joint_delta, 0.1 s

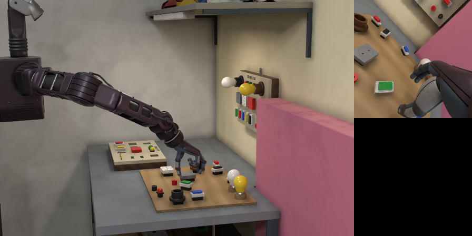R joints 95 73 -123 83 77 -26 28, 528 -437 86, 1 1 -100, 99 -10 1, 56, tips 13 5 104, 20 74 105, 6 73 105, -8 34 55, -18 32 50. Torso joints 714. Base. Camera -125 -1904 564, 38 91 -18, 92 -39 -2

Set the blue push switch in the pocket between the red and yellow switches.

R463501524401652514329499t500500500m500500500r500500500l501500499 B500500500
